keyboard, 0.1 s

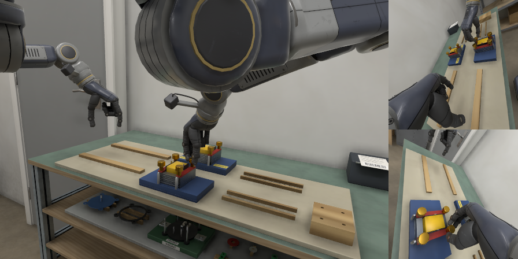R 6 238 665, 1 100 0, -34 1 94, 15, tips 15 31 124, 24 61 125, 6 62 125, -10 40 66, -22 39 60. L -284 184 821, 0 100 0, -98 0 -21, 46, tips 15 -5 125, 15 -88 126, 7 -43 74, -10 -40 66, -22 -39 60. Base. Camera 329, 1 23 97, 100 -4 0

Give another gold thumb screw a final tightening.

R> x15 thumb 2 12 -5 index 0 -6 -2 middle 0 -5 -3 ring 0 0 -2 little 0 1 -1 L> x1
